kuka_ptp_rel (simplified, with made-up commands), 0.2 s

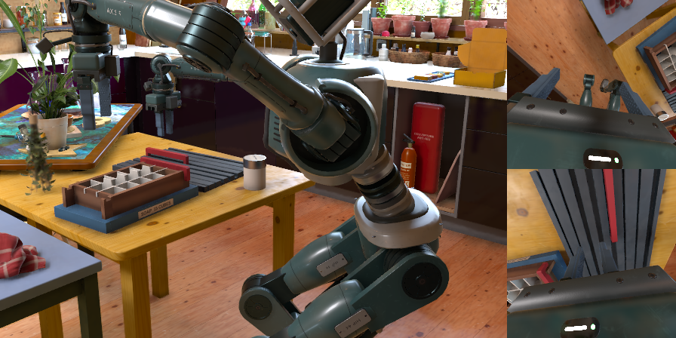R joints 88 70 -82 71 -92 96 36, 470 -528 130, -1 1 -100, -57 -82 0, 29. L joints 133 33 -114 81 124 -98 42, 482 195 331, 0 0 -100, 0 -100 0, 110. Torso joints 168. Base. Camera 184 1298 564, 0 -96 -29, -100 0 0

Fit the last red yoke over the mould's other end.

R: PTP_REL {A1 0.18, A2 -2.60, A3 0.32, A4 -11.53, A5 -1.35, A6 -0.21, A7 -8.99}
L: PTP_REL {A1 0.05, A2 -0.07, A3 0.03, A4 -0.16, A5 0.05, A6 -0.12, A7 -0.06}
SET_torso({t1 -0.9})
